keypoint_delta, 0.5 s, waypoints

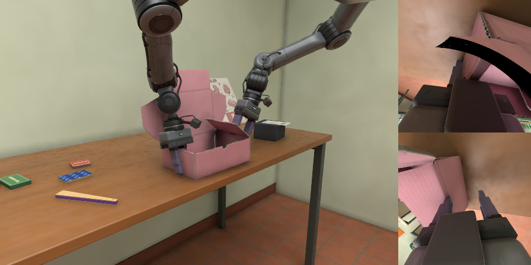R 150 243 1052, -33 90 -28, 67 43 60, 64. L -54 307 858, 18 96 -19, 72 0 69, 17. Base. Camera 326, 0 22 98, 100 0 0

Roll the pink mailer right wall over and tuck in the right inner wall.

R504503501499497499491497493 L502500498494500495505500505 B500500501
